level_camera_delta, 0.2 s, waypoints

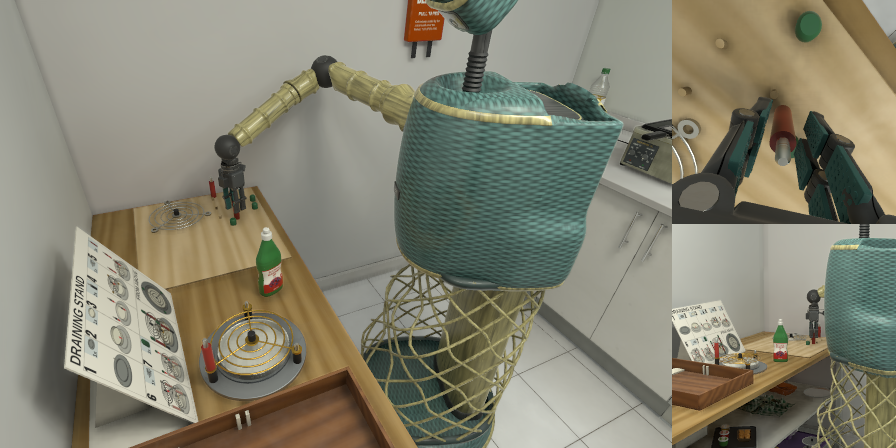R -361 777 1313, 1 100 0, 79 -1 -61, 35. Base. Camera 845, 1 55 84, 100 -2 0

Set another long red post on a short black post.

R500499500500499501465 B500500499
